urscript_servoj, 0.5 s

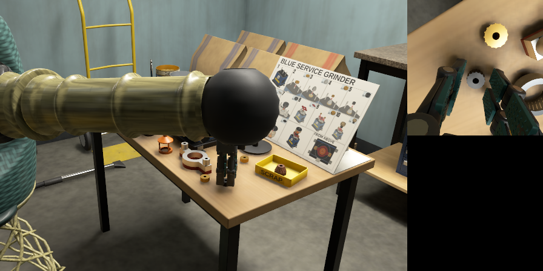R joints 121 69 45 122 -89 -72 -78, 590 -383 30, 0 -1 -100, 80 60 -1, 36. Torso joints 557. Base. Camera -152 -1059 611, 63 66 -41, 73 -68 2
servoj([2.1192, 1.2093, 0.7910, 2.1350, -1.5541, -1.2607, -1.3616])
rq_move(174)
set_torso([0.557])
set_base([0.000, 0.000, 0.0000])

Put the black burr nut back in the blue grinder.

servoj([2.1094, 1.2053, 0.7835, 2.1335, -1.5650, -1.2440, -1.3569])
set_base([0.000, 0.000, 0.0001])
